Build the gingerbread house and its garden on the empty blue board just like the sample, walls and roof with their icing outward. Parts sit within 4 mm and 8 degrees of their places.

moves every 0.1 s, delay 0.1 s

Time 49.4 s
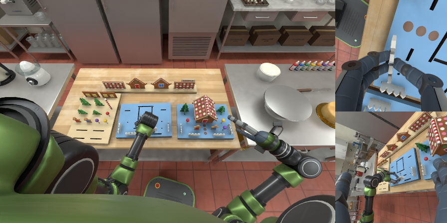C559 R570632316444536574560580506126t500425646i512574647m488574647e547656227 L473713346500600493479507598001t500510644i512492646m488492646e444656252

L513519498501511499500
L506514498
L502507499500502500500
L500502499500501500500
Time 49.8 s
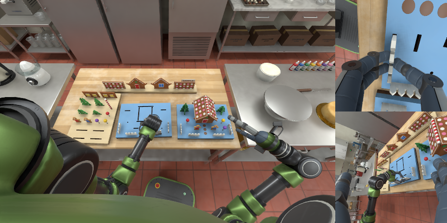C559 R570632316444536574560580506126t500425646i512574647m488574647e547656227 L478720345500600493496507600001t500510644i512492646m488492646e444656253

hold
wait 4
L499500499
Lt500488495i500513494m500513494
hold
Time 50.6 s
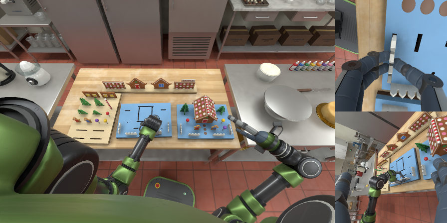C559 R570632316444536574560580506126t500425646i512574647m488574647e547656227 L479720345499600493497507600001t500510644i512492646m488492646e444656253

L499499499
hold
hold
L499500498501500500500
L499501498
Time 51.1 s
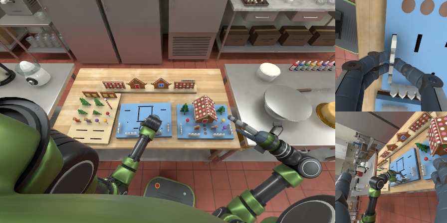C559 R570632316444536574560580506126t500425646i512574647m488574647e547656227 L478720345499600493497507600001t500510644i512492646m488492646e444656253

L499502498
L499504498501500500500
L499505499
L500505499
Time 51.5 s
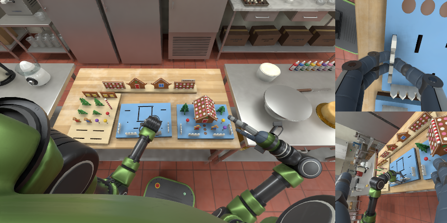C559 R570632316444536574560580506126t500425646i512574647m488574647e547656227 L478721345499600494497506600001t500510644i512492646m488492646e444656252

L500503499
hold
hold
hold
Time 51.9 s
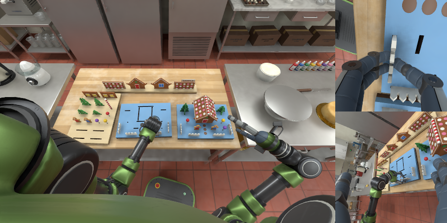C559 R570632316444536574560580506126t500425646i512574647m488574647e547656227 L478723345499600494497506600001t500510644i512492646m488492646e444656252

L499504499
L499508499t500490496i500509496m500509496
L499508499t500497499i500503499m500503499
Lt500501500i500499500m500499500
Lt500502500i500498500m500498500
